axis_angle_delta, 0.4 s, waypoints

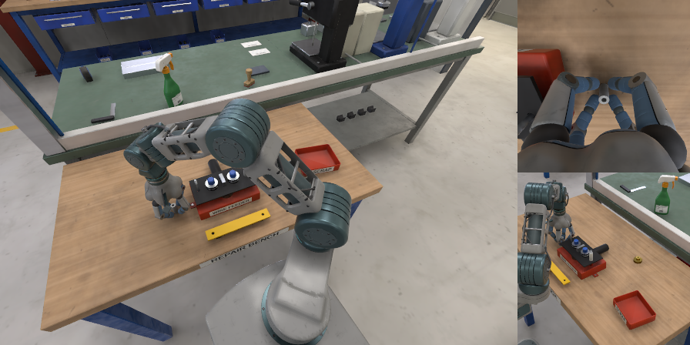R 499 174 25, 0 0 -100, 77 64 0, 28, tips 0 -23 157, 23 0 158, 0 23 157, -23 0 157. Base. Camera 8 126 688, 56 -31 -76, -48 -88 0

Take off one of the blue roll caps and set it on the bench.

position: 0.0 0.0 1.8; gripper: 3.1; thumb: 0.0 -0.1 0.0; index: 0.2 0.0 0.0; middle: 0.0 0.1 0.0; ring: -0.2 0.0 0.0
base: 0.0 0.0 0.0
